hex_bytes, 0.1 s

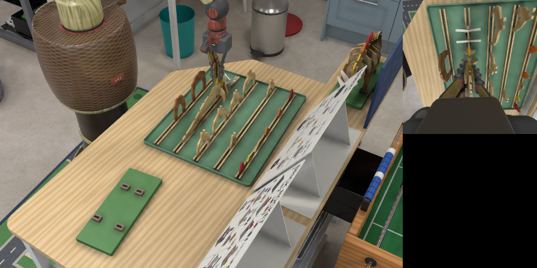R 25 1040 1341, 1 100 0, 86 -1 -51, 5. Base. Camera 1171, -2 71 71, 100 3 0

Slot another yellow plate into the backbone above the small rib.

80480381E800800800FFF800800800
